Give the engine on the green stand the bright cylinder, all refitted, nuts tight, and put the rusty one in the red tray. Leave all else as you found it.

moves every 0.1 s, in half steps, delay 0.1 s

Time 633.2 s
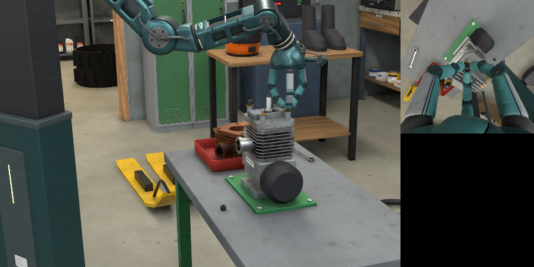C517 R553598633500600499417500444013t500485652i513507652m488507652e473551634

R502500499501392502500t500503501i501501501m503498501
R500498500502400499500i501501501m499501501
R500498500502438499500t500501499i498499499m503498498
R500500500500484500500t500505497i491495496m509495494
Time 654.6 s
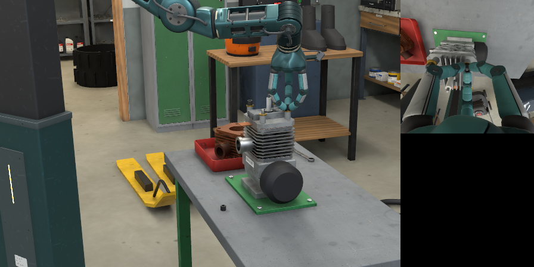C517 R553598633500600500482500402009t500487651i511506650m489506651e485537628

R500500500500546500500
R500500500497586499500m508495495
R498498501497606499500t500505497i493496496m510494494
R498498501500608500500t500504498i494497497m508496496
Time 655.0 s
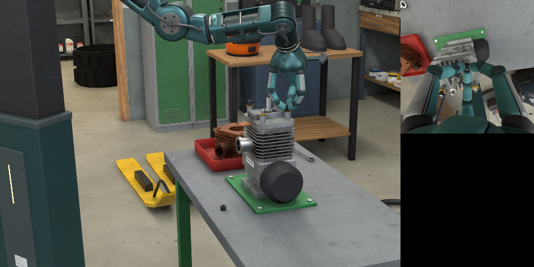C517 R553598633500600500451499413009t500486651i511506650m489506651e479544630

R500500500502608499500t500501499i498499499m503499499
R501498502499594498500t500499500i501500500m499500500
R501498502499518498500t500498500i501501500m499501500
R500500500500436500500t500499500
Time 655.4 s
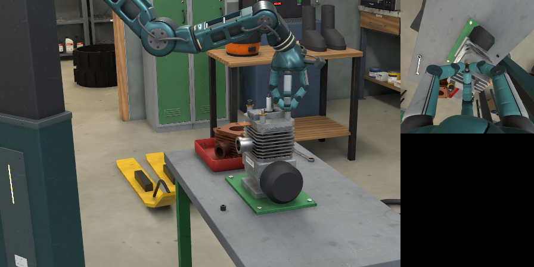C517 R553598633500600500404500473011t500486651i512507651m488507652e471553636

R499502498501398502500
R502502499501392502500t500499502i501500502m501500501
R502500499500390500500t500501502i503502502m503498501
R500498500502398499500t500499500i499500500m502499499
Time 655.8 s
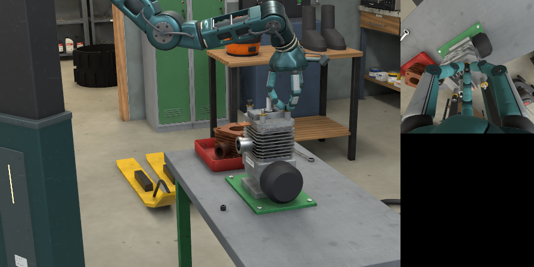C517 R553598633499600499438499422014t500484651i513507651m487508652e477546631

R499498503502436499500t500504497i493496496m508495495
R501498502500486500500t500508495i487493493m513493492
R500500500500542500500t500508496i489493493m513493492
R500500500500588500500t500508497i489494494m513492492
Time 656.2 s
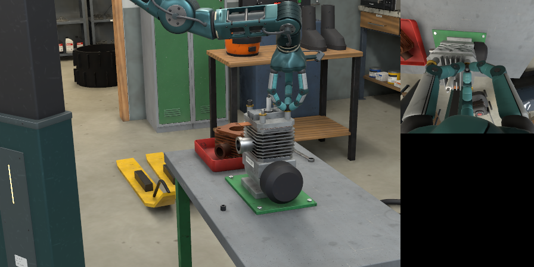C517 R553598633500600500480500402009t500487650i511506650m489506651e484537629

R500498500500606500500
R500498500500608500500t500506498i492496496m510494495
R500500500500610500500t500502499i497498499m503498499
R501498502499594498500t500499500i500500499m499500500
